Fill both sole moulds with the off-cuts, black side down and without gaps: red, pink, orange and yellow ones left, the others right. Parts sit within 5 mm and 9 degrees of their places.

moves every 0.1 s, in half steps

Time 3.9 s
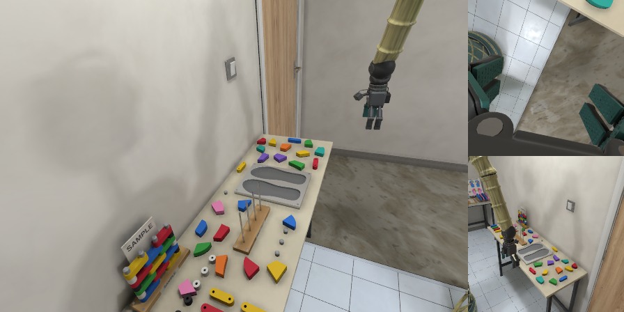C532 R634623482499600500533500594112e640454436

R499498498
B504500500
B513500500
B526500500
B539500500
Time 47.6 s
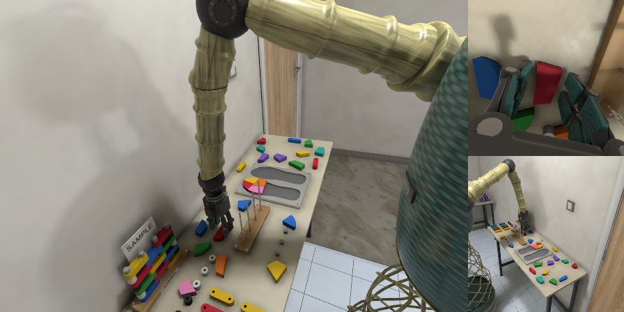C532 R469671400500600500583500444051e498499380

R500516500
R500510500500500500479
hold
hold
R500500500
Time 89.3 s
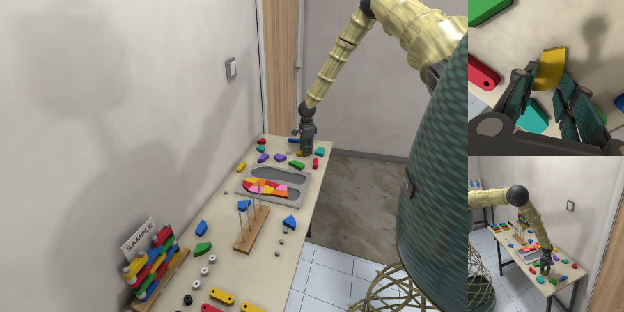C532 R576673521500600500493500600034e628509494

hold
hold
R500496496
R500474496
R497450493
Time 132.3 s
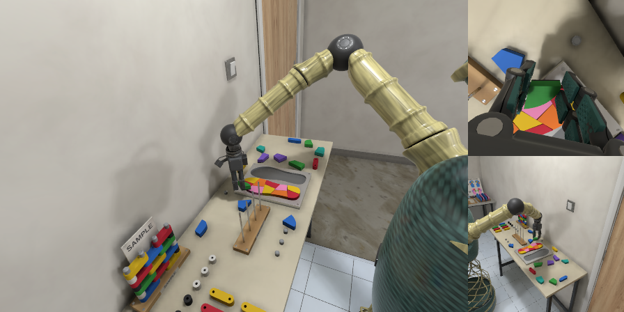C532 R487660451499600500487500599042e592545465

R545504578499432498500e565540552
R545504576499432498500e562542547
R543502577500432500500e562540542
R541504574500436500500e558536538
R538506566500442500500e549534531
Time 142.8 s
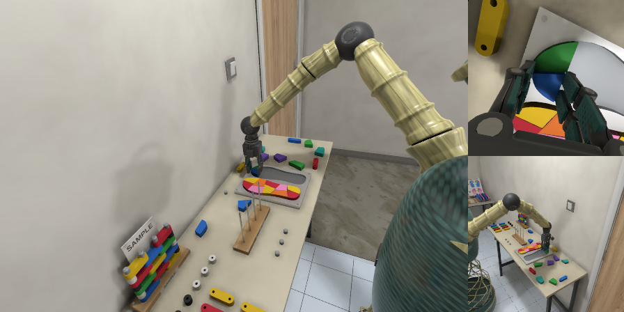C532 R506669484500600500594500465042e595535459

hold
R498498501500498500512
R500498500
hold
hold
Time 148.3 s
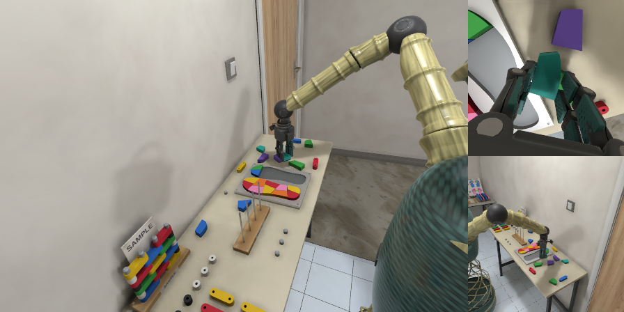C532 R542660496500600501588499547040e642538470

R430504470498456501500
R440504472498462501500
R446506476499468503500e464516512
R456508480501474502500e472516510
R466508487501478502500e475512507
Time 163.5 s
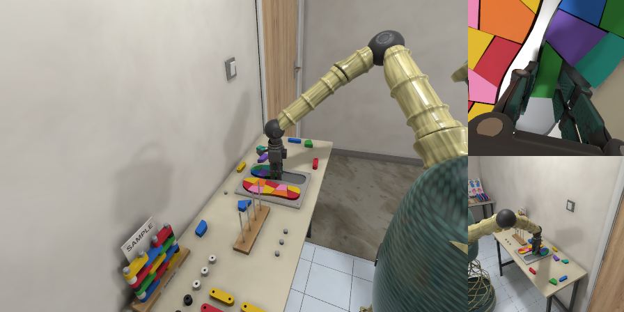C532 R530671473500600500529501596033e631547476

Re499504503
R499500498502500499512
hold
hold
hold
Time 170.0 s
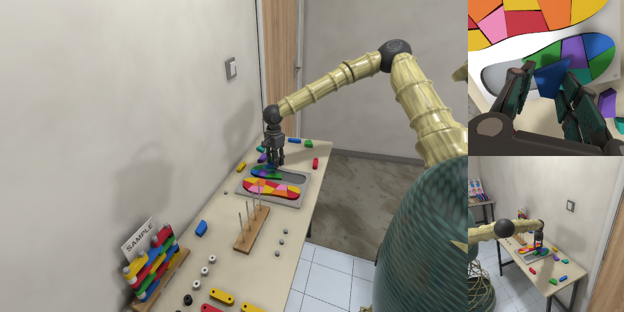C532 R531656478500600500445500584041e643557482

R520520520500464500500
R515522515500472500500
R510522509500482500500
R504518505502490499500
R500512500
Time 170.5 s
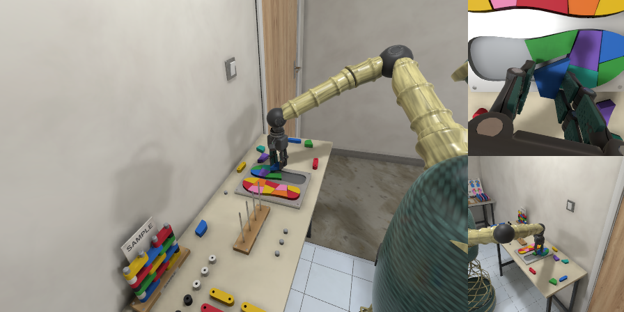C532 R534662482500600500427500569041e646562484

R499504498
hold
hold
R500508500
R499518498
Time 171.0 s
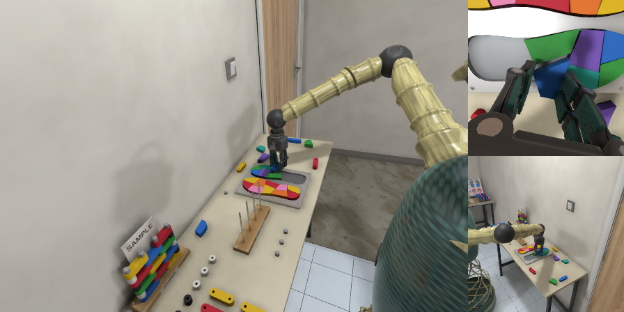C532 R534663482500600501427499569041e646562484

R497520497
R494516496498498501500
R495512498
R497510499500500500500
R499510498
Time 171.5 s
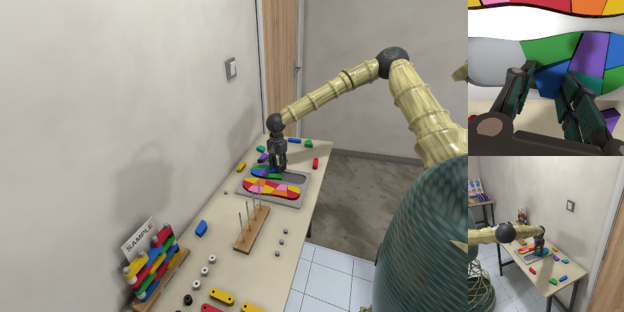C532 R533667482500600500427500568041e644563485

R500506500e502508504
hold
R502500499500500500512
hold
hold
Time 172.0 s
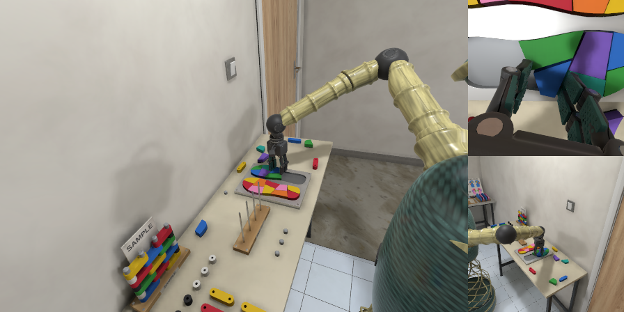C532 R533669482500600500427500568050e644564485

hold
R498496501
R495480509
R491464524
R480466559500498500500
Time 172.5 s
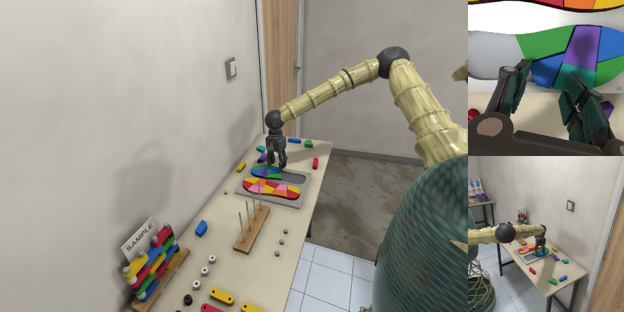C532 R532664486500600500427500568053e644563485

R471480592500496500500e478512505
R466494607e469520509
R468498601500498500503e460518509
R473500588e462516508
R474502575503498501500e466516506
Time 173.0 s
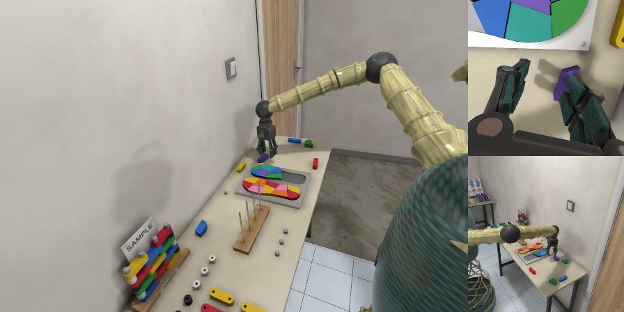C532 R524662512500600499425501566056e636567487

R478504564503498501500
R483506551
R489508535502498499500
R494510520
R496506511
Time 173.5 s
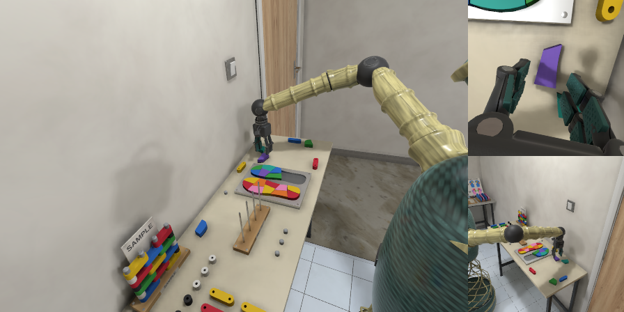C532 R521665523501600500424501565056e629570488

R499502503501500502500
hold
hold
R497514499500498500496
R497528499
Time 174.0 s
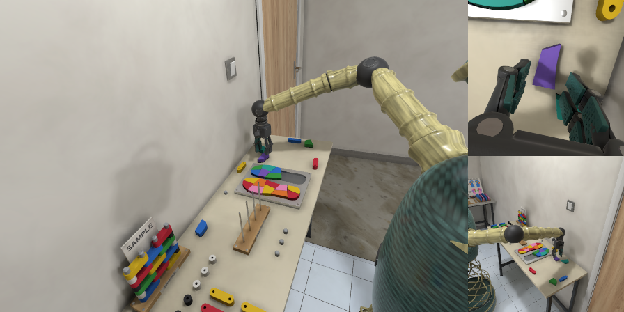C532 R520667523500600500424500565052e629571488

R498534501
R500530500e496516506
R499520498
R499512498500500500479
R499504498
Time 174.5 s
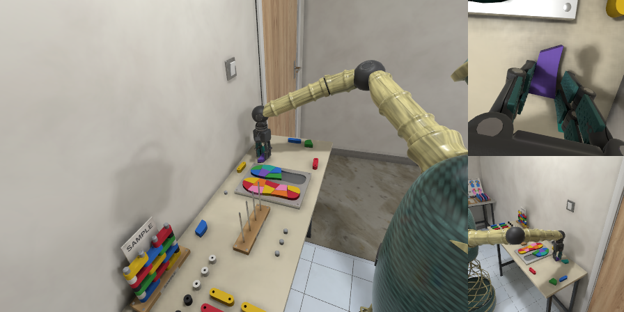C532 R520673523500600500424500564039e627574489

hold
hold
R500496500
R500474500
R501450497500502500500
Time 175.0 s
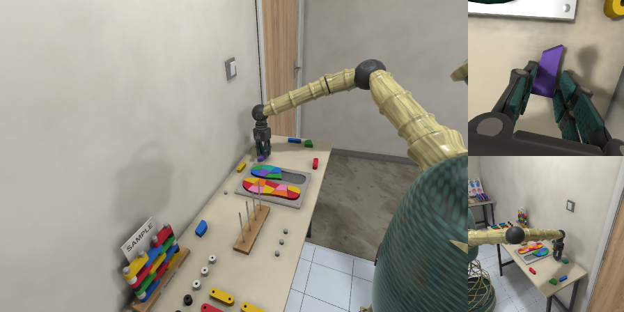C532 R520669523500600499424500565034e628573489

R506440484502512499496
R516448471502524499500e528472490
R526466454500544500500e540474491
R536482438500560500500e545470489
R540490428500566500500e544466485
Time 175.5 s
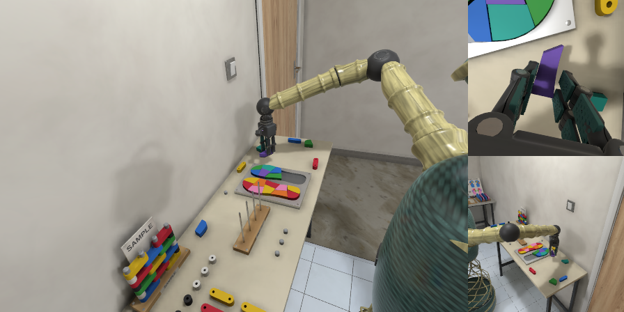C532 R526660514499600501447499585033e637565486

R539492426499568498500e541468484
R540496428499568498500e538468483
R540498428499568498500e537470484
R540500428499566498500e534472483
R539500430500564500500e531472482
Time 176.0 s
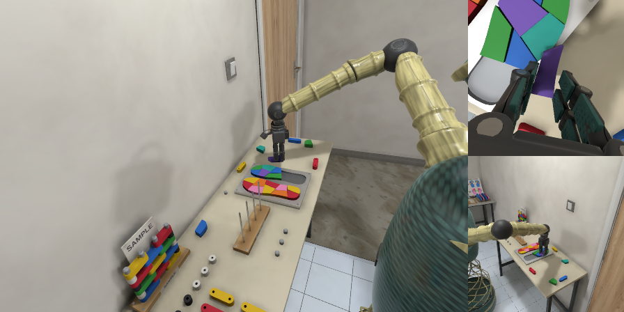C532 R538659493500600500513500599033e647556481

R535502436500560500500e527472482
R531502442499556498500e519474483
R528504448499548498500e513478485
R524506455499540498500e512480488
R521506462500534500500e509484490
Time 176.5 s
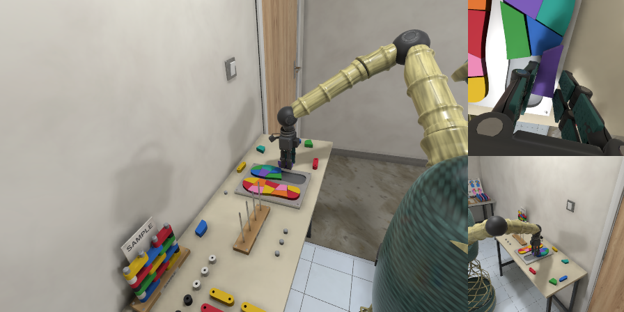C532 R546661479500600500556500583033e653550477

R516508471500528500500
R511510480500518500500
R508512488499512498500
R504508494
hold
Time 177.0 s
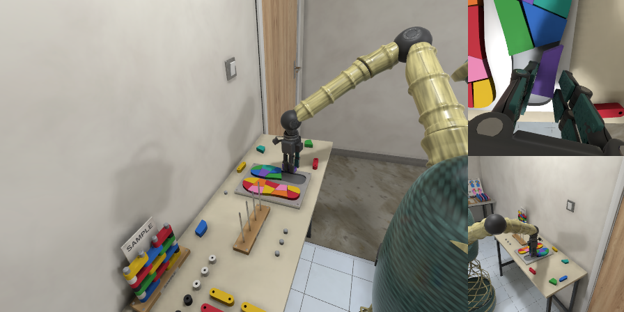C532 R548663475500600500566500575033e653547475

hold
R497510499
R495520498
R496522500
R496516500
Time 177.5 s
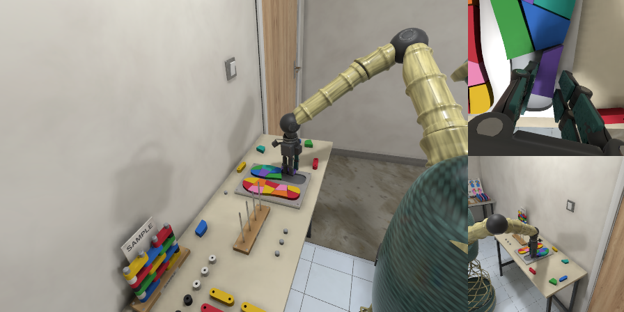C532 R547667475500600500566500575033e650548476

R497512499e496510506
R497512499
R501514502
R501514502
R500508500
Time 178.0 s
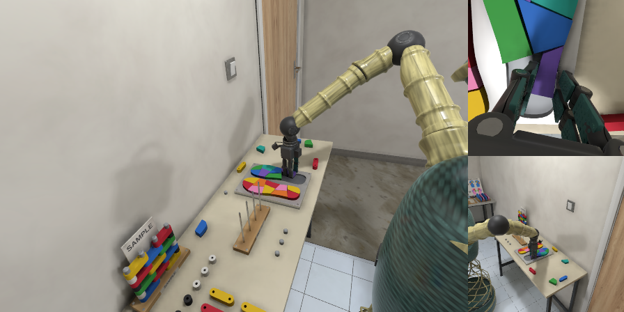C532 R547671475500600500566500575033e649550477

R500504500
hold
R501500497500500500511
hold
hold
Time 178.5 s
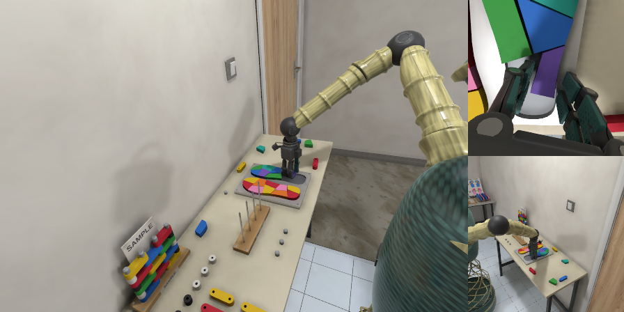C532 R547671475500600500566500575044e649550477

hold
R498496501
R498476501
R497458508
R484458538500502500500e508498499
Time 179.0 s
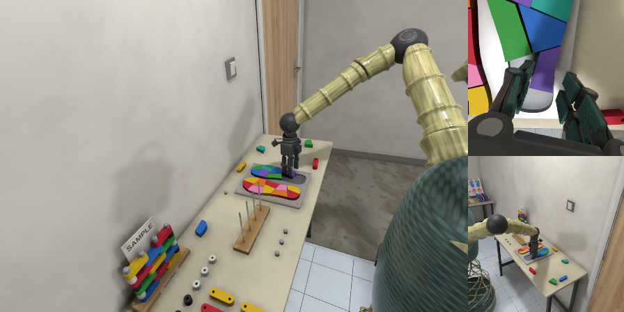C532 R547665477500600500566500575044e650548476

R469472573500506500503e488510507
R459488599500508500500e471516513
R456492609500508500504e459520516
R454494610500510500500e451522517
R453498612502510499500e446524515
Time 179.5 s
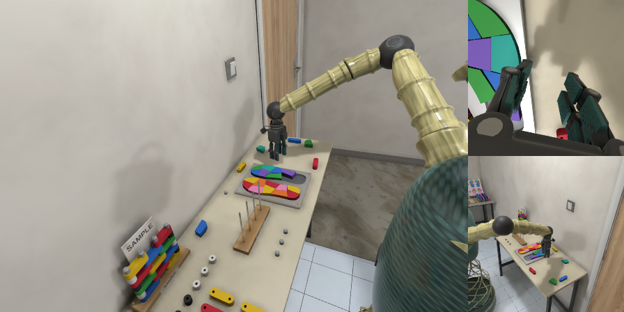C532 R535662504500600499572500570050e642553480

R453502611503508501500e443526514
R455502607503508501504e443528514
R460500598503508501500
R464502588503508501503
R468502575503506501500
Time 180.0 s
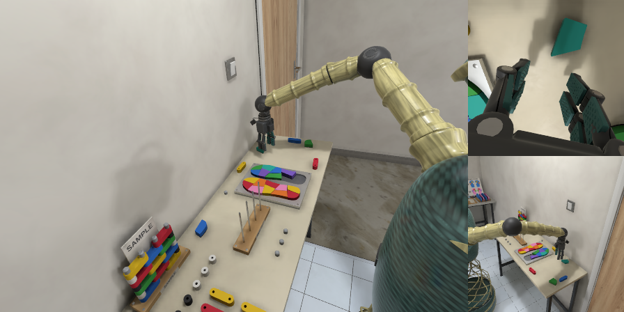C532 R525662531501600499577500564056e627560483

R472504565503504501500
R476504554503504501500e466526506
R482506543503504501500
R487508530
R491506519503502501500
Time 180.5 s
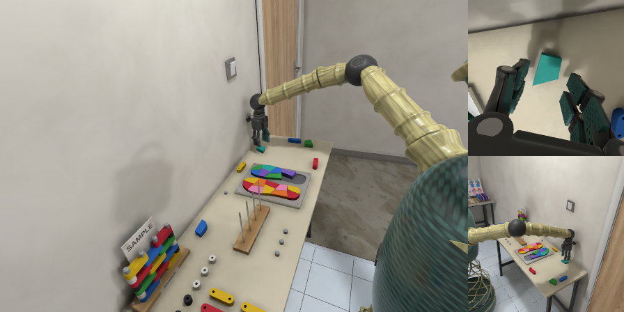C532 R520664543500600500578500562056e617567485

R495504509
R499500503
R500498500500500500500
hold
hold
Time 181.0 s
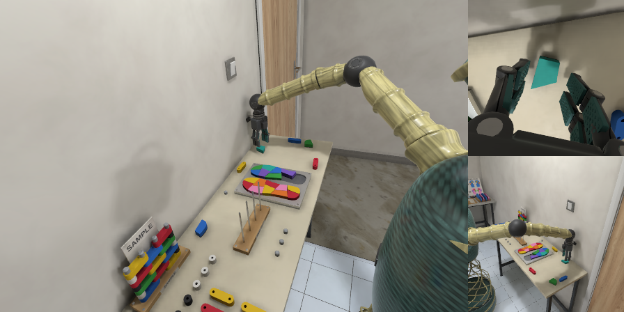C532 R519665544500600500579500562056e616567485

R500514500500500500496
R499526503
R499532503500498500500
R500530500
R502520499
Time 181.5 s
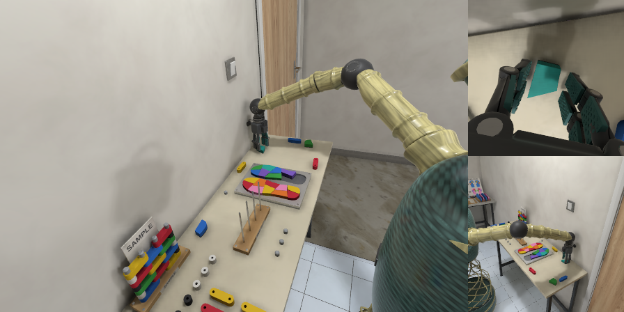C532 R519672545500600500578500562052e614570486

R499510498500500500479
R499504498
hold
hold
R499496498
